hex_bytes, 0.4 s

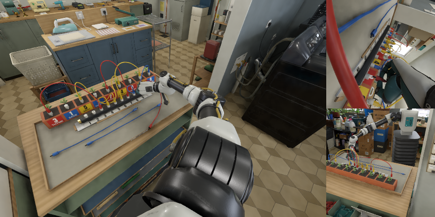R -140 552 728, -47 36 81, -87 -1 -50, 2, tips 18 34 107, 19 56 107, 6 45 62, -10 43 55, -22 42 50. Base. Head -62 45. Camera 644, 1 72 70, 100 -1 0

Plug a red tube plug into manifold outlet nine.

80E81588981180980DFFF7EF7D18307ED83483B800800800800800800800800800800800800800800
